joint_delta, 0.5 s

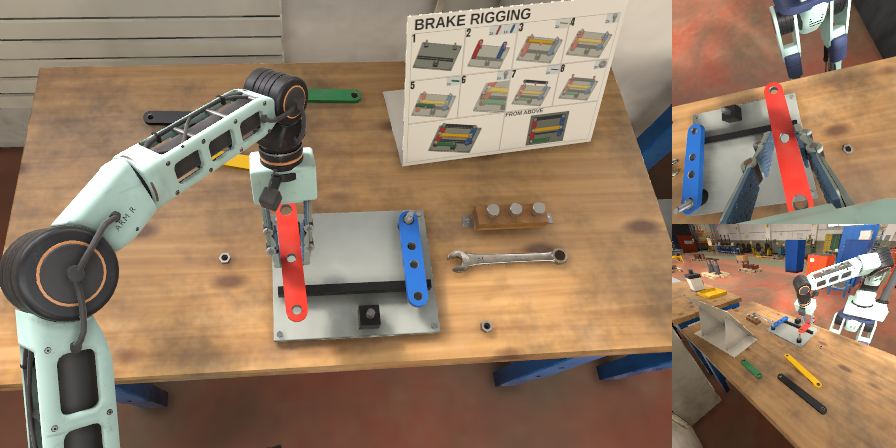R joints 0 61 -56 68 28 94 -44, 451 -272 970, -48 4 -88, 10 99 -1, 35. Torso joints 361. Base. Camera 132 -231 1812, 38 -14 -91, -23 -97 5

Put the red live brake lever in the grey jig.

R523520506474512521530491
